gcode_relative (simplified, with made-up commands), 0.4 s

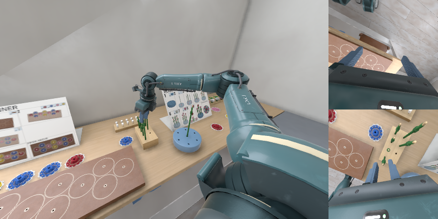R 513 -302 201, 24 10 -97, 38 -93 0, 28. L 338 331 235, 0 0 -100, 0 100 0, 110. Base. Head -43 30. Camera 96 -61 523, 64 -59 -50, -68 -73 0

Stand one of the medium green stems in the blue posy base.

T1 G91 G1 X-0.1 Y-0.2 Z-18.0
